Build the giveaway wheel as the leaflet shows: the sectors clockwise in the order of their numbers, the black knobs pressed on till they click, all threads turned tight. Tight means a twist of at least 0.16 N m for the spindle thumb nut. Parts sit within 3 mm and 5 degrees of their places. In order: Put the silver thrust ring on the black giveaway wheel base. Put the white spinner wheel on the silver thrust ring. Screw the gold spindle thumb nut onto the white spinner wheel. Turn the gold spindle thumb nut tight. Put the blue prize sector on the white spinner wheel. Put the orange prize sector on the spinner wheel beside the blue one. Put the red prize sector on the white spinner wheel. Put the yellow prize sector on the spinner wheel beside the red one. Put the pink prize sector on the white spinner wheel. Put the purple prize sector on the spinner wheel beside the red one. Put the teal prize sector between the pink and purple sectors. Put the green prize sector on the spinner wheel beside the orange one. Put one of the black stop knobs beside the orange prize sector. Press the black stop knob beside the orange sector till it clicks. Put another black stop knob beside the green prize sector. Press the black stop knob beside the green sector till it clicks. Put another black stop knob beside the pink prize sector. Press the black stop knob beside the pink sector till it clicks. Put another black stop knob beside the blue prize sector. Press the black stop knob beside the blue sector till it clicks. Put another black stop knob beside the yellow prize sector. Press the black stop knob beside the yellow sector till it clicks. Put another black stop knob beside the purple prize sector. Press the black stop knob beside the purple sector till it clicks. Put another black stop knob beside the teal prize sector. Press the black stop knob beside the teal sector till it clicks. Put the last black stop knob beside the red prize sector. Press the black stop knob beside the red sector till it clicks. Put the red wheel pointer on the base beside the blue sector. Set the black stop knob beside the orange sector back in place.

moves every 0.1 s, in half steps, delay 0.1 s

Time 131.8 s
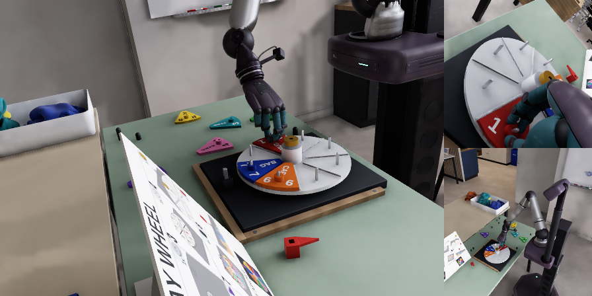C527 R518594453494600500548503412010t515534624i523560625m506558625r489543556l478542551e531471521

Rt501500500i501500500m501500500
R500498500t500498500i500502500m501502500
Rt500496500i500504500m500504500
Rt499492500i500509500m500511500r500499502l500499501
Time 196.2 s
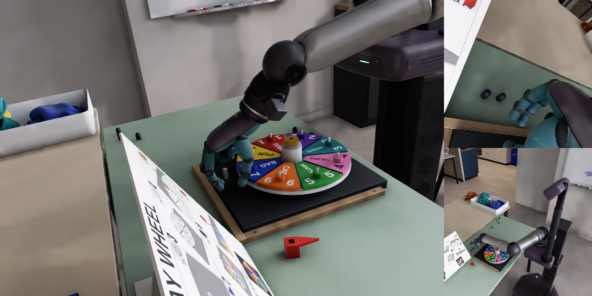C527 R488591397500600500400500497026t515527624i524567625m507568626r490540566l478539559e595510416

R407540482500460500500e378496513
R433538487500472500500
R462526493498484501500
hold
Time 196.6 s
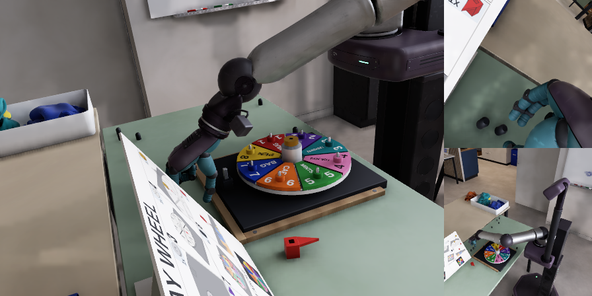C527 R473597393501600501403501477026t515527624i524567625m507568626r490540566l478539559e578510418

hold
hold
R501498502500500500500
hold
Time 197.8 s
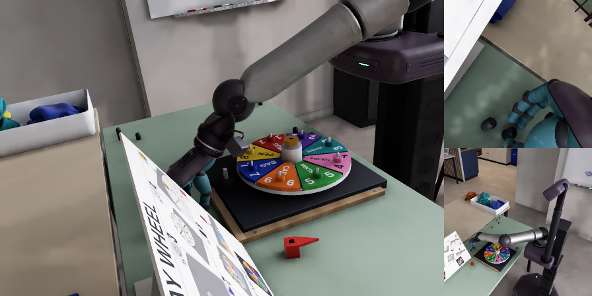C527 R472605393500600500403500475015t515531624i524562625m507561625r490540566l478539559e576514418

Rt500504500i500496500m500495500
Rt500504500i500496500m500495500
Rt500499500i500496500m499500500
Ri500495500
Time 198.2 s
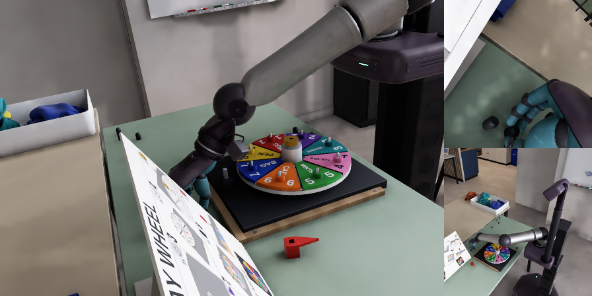C527 R472606393500600500403500475010t515533625i524558625m507557626r490540566l478539559e576515418

Rt500504499i500499500m500497499
Rt501510498i499499499m500495499r500500498l501500499
Rr500500497l501500497
Rt501510497i499497498m500496498r500500497
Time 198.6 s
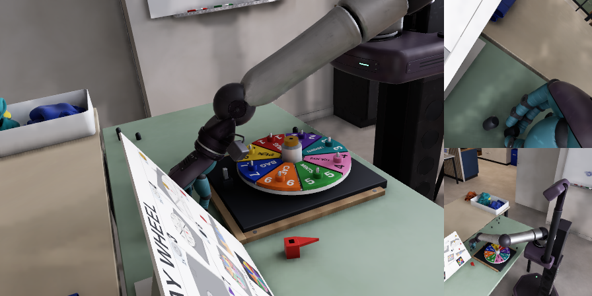C527 R472606393500600500403500475008t515535624i524558625m506557626r490540564l479539558e576515418

R501482502m500495497r500500497l501500497
R501456502r500500497
R519428507500494500500i499496499r500500497l500500498
R548416516500484500500t501509497r500500497l500500498e540410513
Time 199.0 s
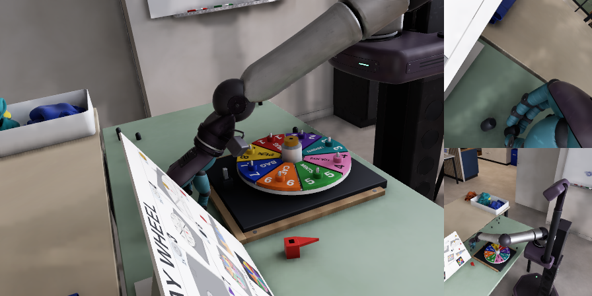C527 R473601393500600500403500475007t515535624i524558625m507557625r490540561l479539555e577511418

R582420527500474500500i499495499m499494498l500500498e547380526
R607434534500466500500r500501497l500501498e549366539
R620448538500460500500t501510497l500501498e546364550
R628458540500458500500t501511497i499495498m500494497e547378555
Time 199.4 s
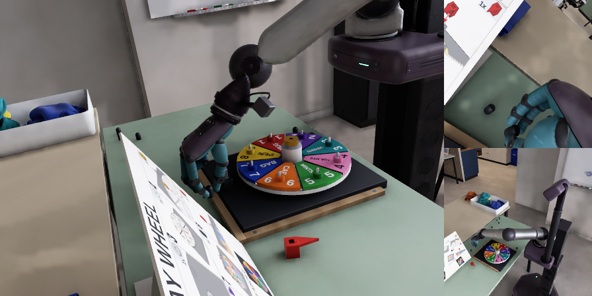C527 R487590398500600500409500459007t515535624i524558625m506556625r490541558l479540552e585490424

R629464543500456500500t501512496i499494498r499501499l500501499e554400553
R631470543500456500500e564422545
R621482541501458498500r500501499l500501499e566450531
R603498533501464498500r500501499e558476516
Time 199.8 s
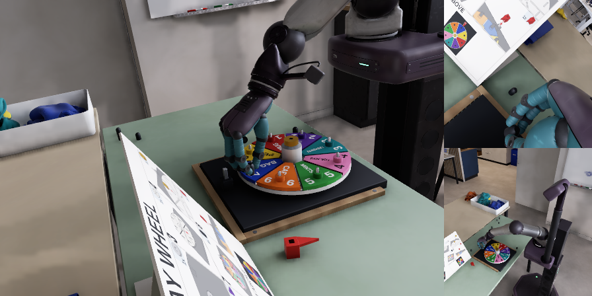C527 R508584404500600500421499439007t515535624i524557625m506556625r490542557l478541551e595476431

R574508525500474500500e540494505
R542510514e523500500
R518504509500494500500e509502498
hold
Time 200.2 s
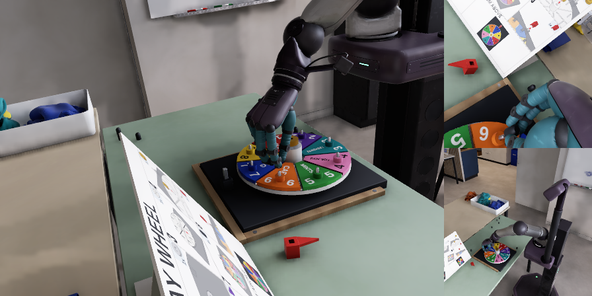C527 R517586407500600500428499430007t515535624i524557625m506556625r490542556l478542551e600475432

hold
hold
R501500502
R501504504
R501512504
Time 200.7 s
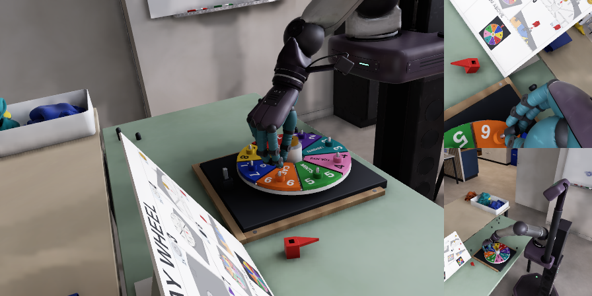C527 R517586408500600500429500430007t515535624i524557625m506556625r490542556l478542551e600476432

R501520504
R501524502
R499524502
R501516502
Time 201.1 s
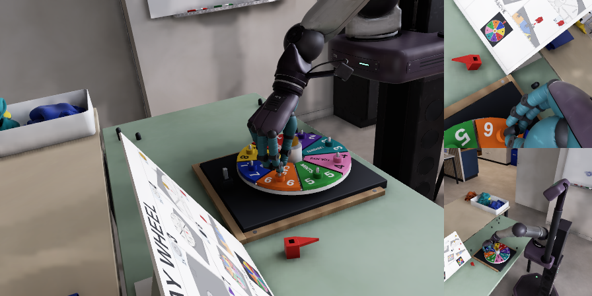C527 R517590408500600500429500430007t515535624i524557625m506556625r490542556l478542551e600479429

R501508502
hold
hold
Rt500506499i499497499m500496499
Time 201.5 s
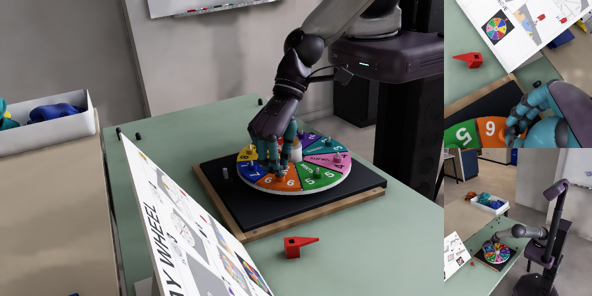C527 R517591408500600500429500430007t515535624i524557625m506556625r490542556l478542551e600480429

Rt500499500i500499500m500499500
Rt500498500i500502500m500502500
Rt500496500i500504500m500504500
Rt500492500i500510500m500511500r500499502l500499501
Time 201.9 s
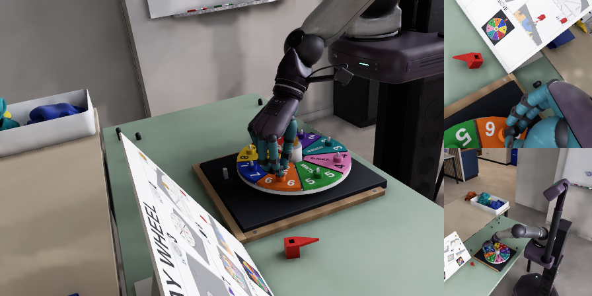C527 R517591408500600500429500430012t515532624i524560625m507558625r490542556l478542551e600480429

Rm500511500r500497503l501497503
Rt500496500i500505500m500506500r500499506l501498505
Rr500500504
Rr500500503l500500502
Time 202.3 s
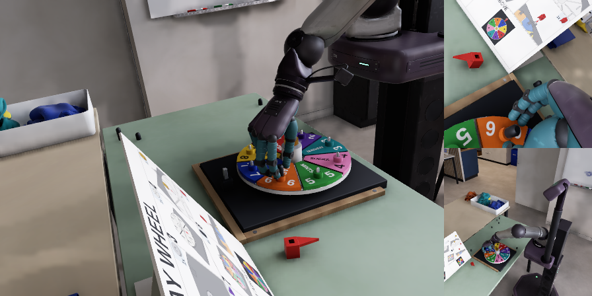C527 R517591408500600500429500430027t515526624i524567625m507568625r490540561l479539555e600480429

Rr500500502l500500502
R499486502r500500502
R501464502r500500502l500500502
R491456495r500500502l500500502
R474466482r500500502
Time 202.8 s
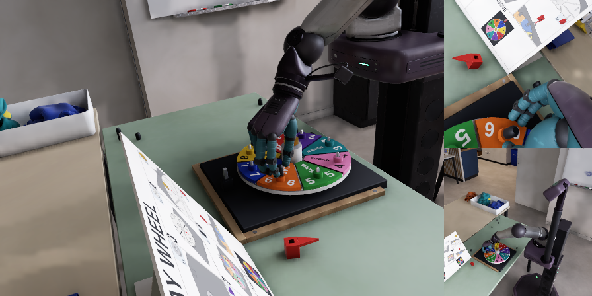C527 R517588408500600500429500430027t515526624i524567625m507568625r490540564l478539558e600476431

R465484476l501500501
R472498480r500500501
R486506492
R498512501
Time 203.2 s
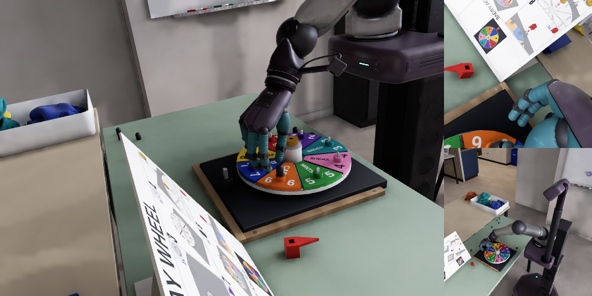C527 R513585404500600500429500430027t515526624i524567625m507568625r490540566l479539559e596476431

R501516504
R503520505
R503518505
R503518505
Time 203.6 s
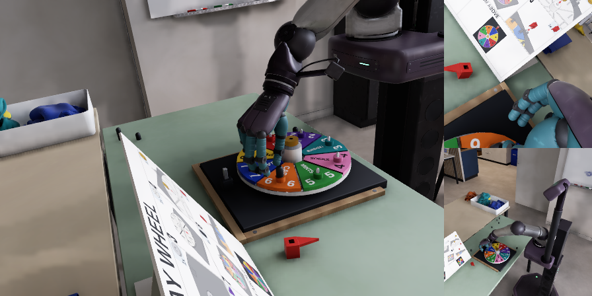C527 R512587404500600500428500430025t515528624i524567625m507568625r490540566l479539559e595477430

hold
Rt499497501
Rt499496502
hold
R503514503t498495502
R502504501
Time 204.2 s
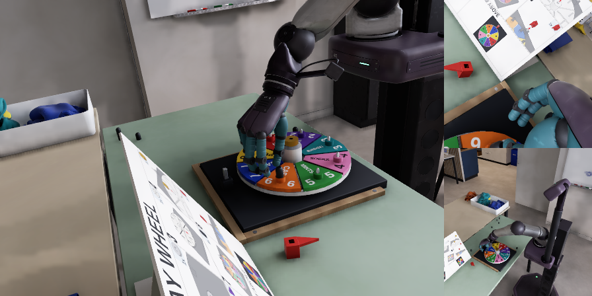C527 R512587404501600500428500430024t516529624i524567625m507568625r490540566l479539559e595477430

R499492498t498494501
R487476494t498494501
R472464488
R441476475
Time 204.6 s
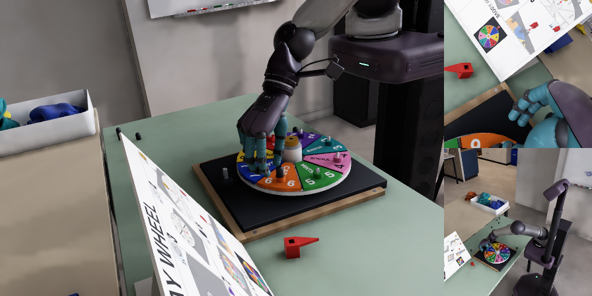C527 R511586403501600500429501430029t514524625i524567625m507568625r490540566l479539559e594475432

R412498458t501502500
R390524448t501503499e418566466
R381536443e413582463
R381544443e410592466
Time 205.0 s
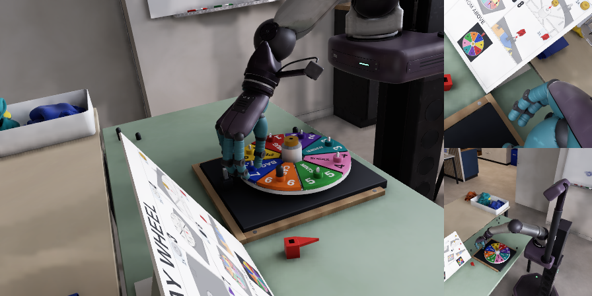C527 R498585397500600500429500430027t515525625i524567625m507568625r490540566l479539559e583483428

R387550445e410594474
R403554454e418592481
R427556465
R456540479
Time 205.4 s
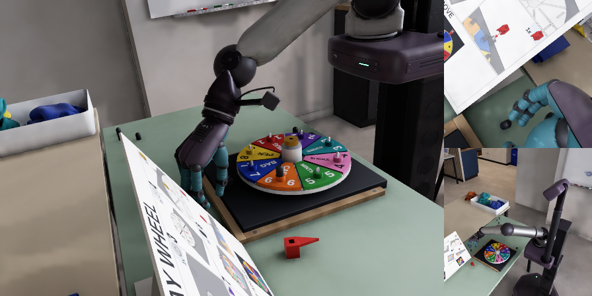C527 R480594388500600501429501430027t515526624i524567625m507568625r490540566l479539559e570497424

R480522490
hold
hold
hold
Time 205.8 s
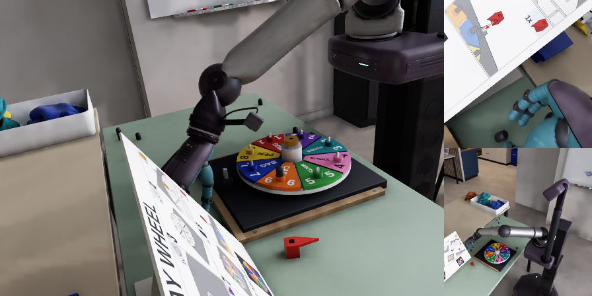C527 R476598385500600500429500430027t515526624i524567625m507568625r490540566l479539559e567501424

R499518502
R499536502t500504500i500495500m500495500
R501546504
R501542504t500504500i500495500m500495500
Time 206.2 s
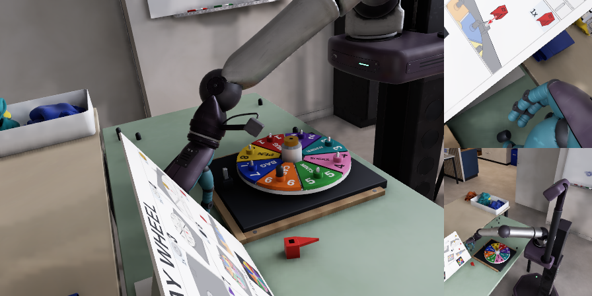C527 R476602385500600500429500430020t515529624i524564626m507564625r490540566l479539559e565503424

R501528502t500504500i500494500m500495500
Rt500504500i500495500m500495500
R501504502t500504500i500494500m500494500
Rt500504500i500494500m500494500
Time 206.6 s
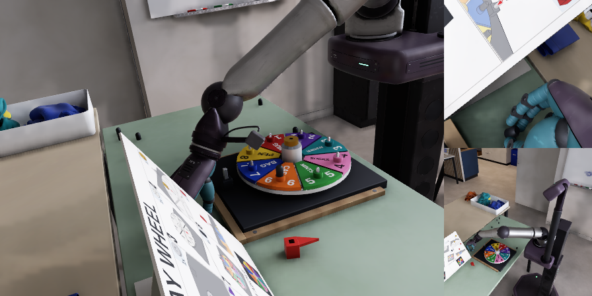C527 R476606386500600500429500430010t515533624i524558626m507558626r490540566l479539559e564505423

Rt500499500i500494500m500499500
Rt500504499i499498499m500498499
Rt501510497i498497498m499496497r500500498l500500499
Rt502514496m499495497r500500497l500500497
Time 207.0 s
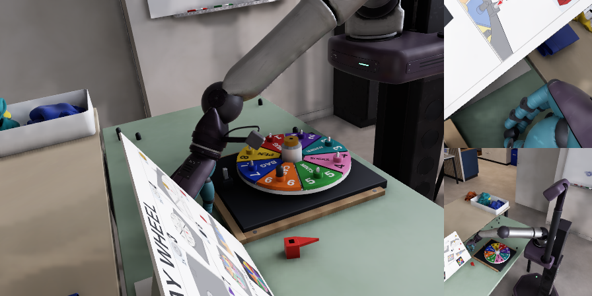C527 R476606386500600500429500430008t515533624i524555626m506556626r490540566l479539559e564505423

Rt501510497m500496498r500500497
Ri499496498r500500497l501500497
R501480502i499495498r500500497
R501450502r500500497l501501498e516478501
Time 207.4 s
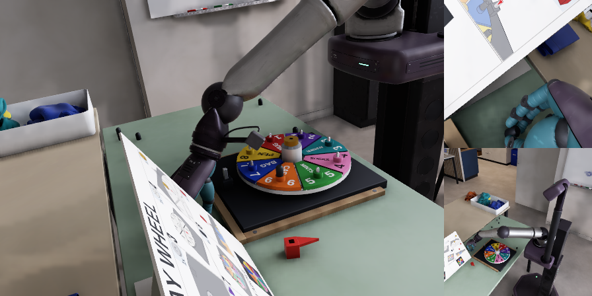C527 R476606386500600500429500430007t515534624i523556625m507557625r490540561l479539555e564504423

R521424508500498500500m499495498r500500497l500500498
R557416520500492500500t501509497l500500498
R592424534500488500500i499495498r500501497l500500498e571408514
R618438544500486500500t501510497l500501498e582406519
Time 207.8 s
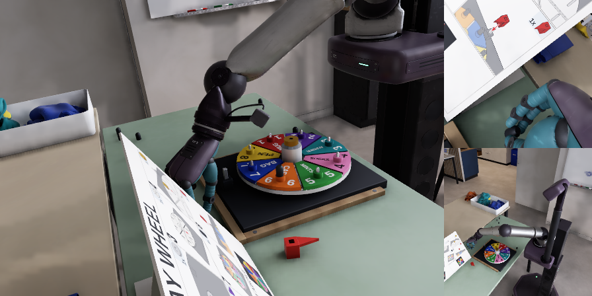C527 R482594388500600500431500428007t515534624i524556625m506557625r490540558l479540553e571494425

R632452548501484498500t501511497i499494498e587412525
R638462549501482498500t501512496m500494497r499501499l500501499e587418529
R640468550501482498500l500501499e588424533
R639472552502482501500r500501499e589430538
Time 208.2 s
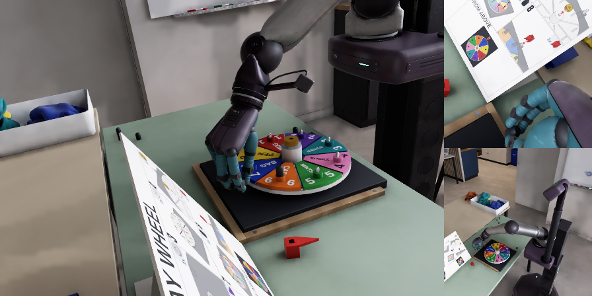C527 R503587395500600499438499422007t515535624i524556625m506556625r490541557l478541551e586480429

R641476553502482501500t500511497r500502499l500501500e588436542
R641482552502482501500e587442545
R631492550501484498500e578456539
R613508542501486498500
